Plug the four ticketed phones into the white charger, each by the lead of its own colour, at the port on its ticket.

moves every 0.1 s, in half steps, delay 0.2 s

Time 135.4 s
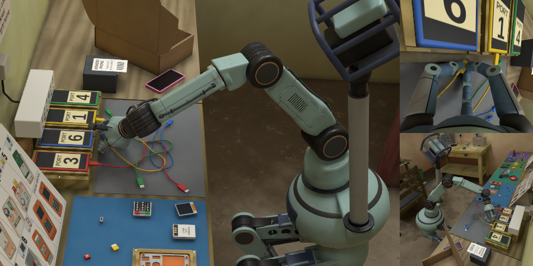C538 R456807626453571552540465584012t500484645i510505645m487509645e561729621

Rm499500500
hold
R498504500500496500500t500497501
R498506500500494500500
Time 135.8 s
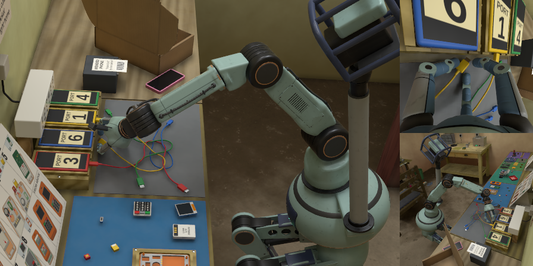C538 R456807626453571552540465584030t500476646i519511647m480512647e561729621

R498506502500494500500
R498508502500494500500
Rt500497502
R498508502502498498500
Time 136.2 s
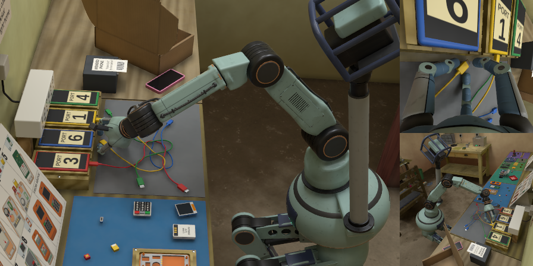C538 R456807626451571550537465586030t500477646i520511647m480512647e561728622

hold
Rt500496502
Rt500502502i495497500m504497500
Rt500503501
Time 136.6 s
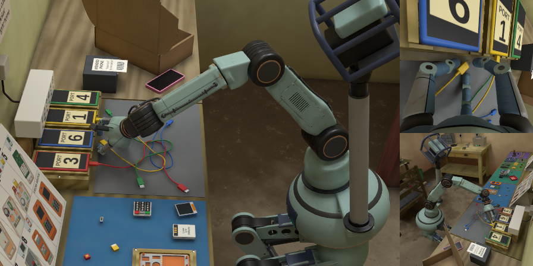C538 R456807626450571550536465587029t500478646i520511647m480512647e562727622

R498510504t500505500m504497500
Rt500506500i495497500m504497500
Ri495497500m505498500
Rt500499500i495497500m500500499
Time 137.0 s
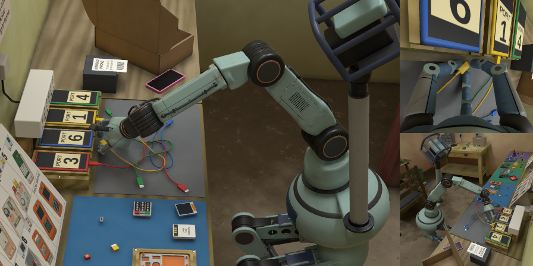C538 R456807626450571549535465587020t500482646i515508647m484509647e562728622

Ri495497500m499499499
Ri495497500
Ri495497500
Ri498499498m501498499
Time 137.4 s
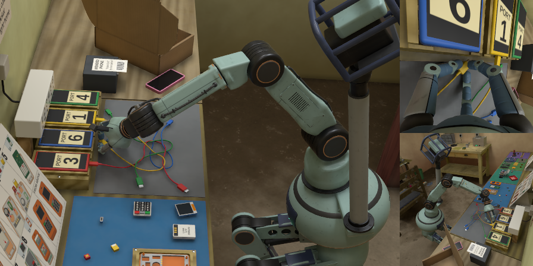C538 R456807626450571549536465587015t500483646i509505647m484510647e562728622

R502504502t500503499i495497496m505496497
R504500502500498500500t500506498i493496495m508494496
R514498501500490498500m508495497
R522496500500482496500m506495497
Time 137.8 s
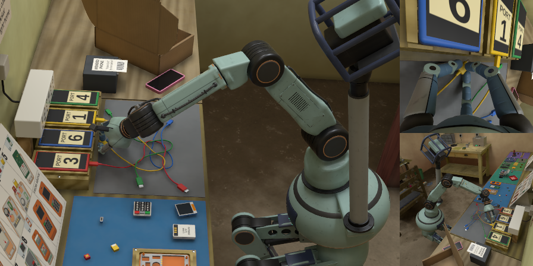C538 R456807626450571549535465587010t500483646i504502644m486509646e562728622

R528498498498476496500t500503499i501501501m503496499
R532500497496472496500m503495498
R534500497498472496500
R532500497498474496500
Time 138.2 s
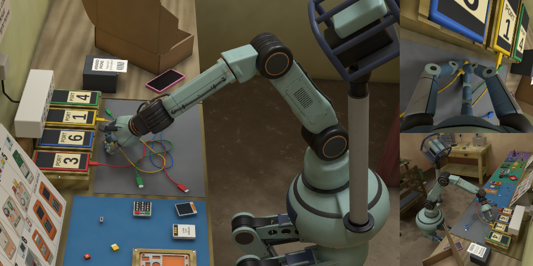C538 R461807625445573541521465591007t500484646i501501643m486510646e567723625

R522502498498480498500t500502499i502501501m501496499
R514502501500488498500
R508500499500494498500
Ri500499500m504497498
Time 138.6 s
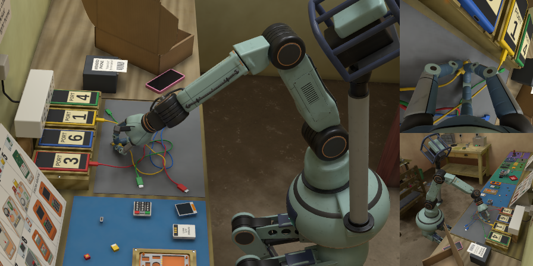C538 R467807625440574530505466594008t500483646i502502644m486509646e575717629

hold
hold
hold
Rt500500499i503502501m501497499
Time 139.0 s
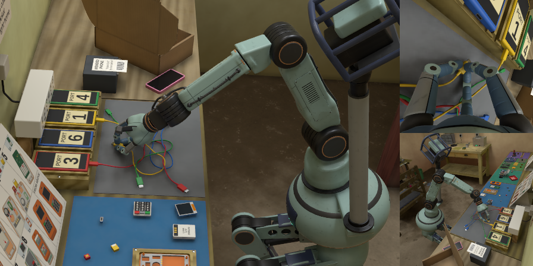C538 R467807624440574529503466594008t500484646i503501644m486510646e576716629

Rt500493500i513508502m494501500
Rt500486501i522514503m487505501
Rt500485501i522513501m486507500
Rt500485501m489506500
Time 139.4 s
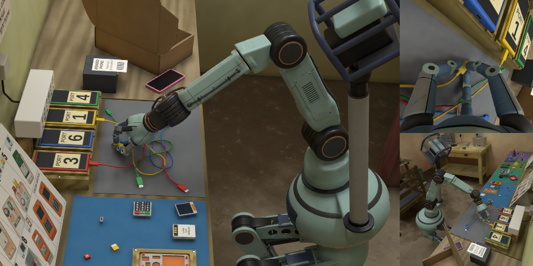C538 R467807625440574529503466594017t500481645i510505646m484510646e576716629

Rt500487502m491505501
Rt500487502i503502500m492504501
Rt500488502m492503501
R498506500500500498500t500488502m492503501
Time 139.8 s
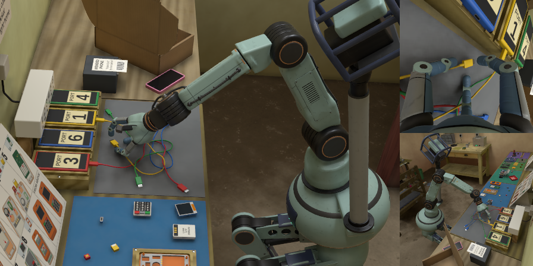C538 R467807625440574529503466594044t500472645i528516646m475516646e576716629

R498504500498500494500t500488503
R498502500493500485500t500493502i499499500m497500501
R498498500488500473500t500501501i495497499m504496500
R500494500485502465500t500505499i492495497m509494498
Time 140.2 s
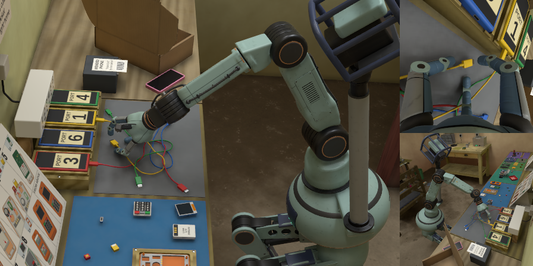C538 R467806625442577527502468595050t500467645i528516646m471518646e576716629

R502490498481504459500t500506499i493496498
R504486496478504458500t500499501i505503501m497502501
R504488496478504458500
R504488496478504458500
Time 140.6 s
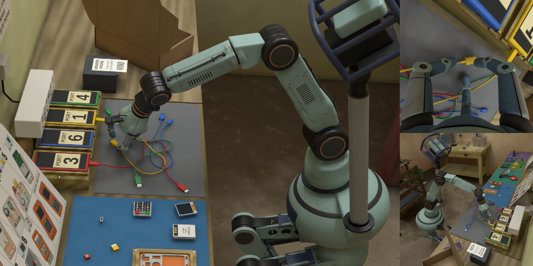C538 R468805624466592518498480598037t500471645i521512644m478513644e571719630

R504488498476504458500
R504492498481504463500t500499500
R504494498486502473500
R504496500491502483500
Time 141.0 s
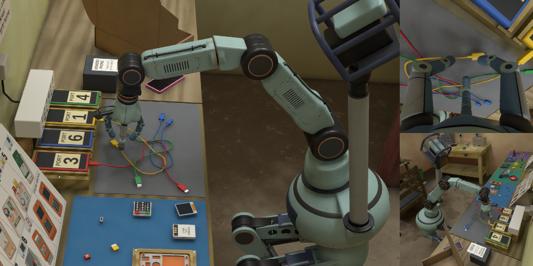C538 R470802623496600502497498600049t500468647i529516646m472516646e560728631

hold
hold
hold
R496502500500508500500
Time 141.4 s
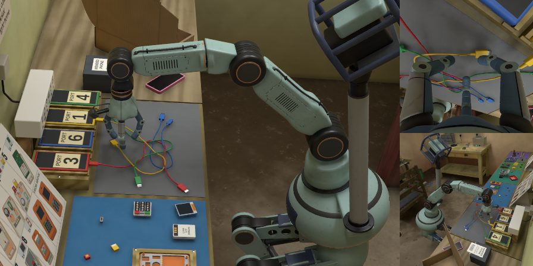C538 R471802623507600497498503600050t500467647i529517646m472516646e553735632

R494504501500516500500
R490506503500524500500
R488506505500528500500
R488508505500530500500
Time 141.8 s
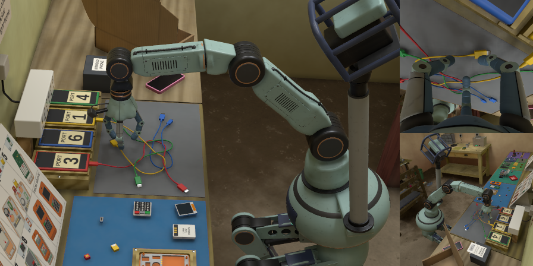C538 R470802623506600496507503600050t500467647i529517646m472516646e552735632

R490506503500532502500
R488506503500532502500
R488506503500530500500
R492508503500522500500
